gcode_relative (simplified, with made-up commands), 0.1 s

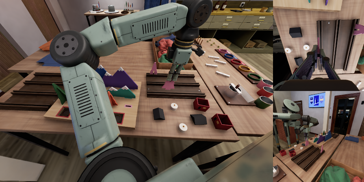R 507 -333 1009, 1 -1 -100, 89 -46 2, 5. Base. Camera 229 -31 1308, 63 -27 -73, -39 -92 0

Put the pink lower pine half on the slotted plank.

G91 G1 X-0.5 Y23.1 Z-0.3 A0.0 B0.0 C-0.3 S0.0
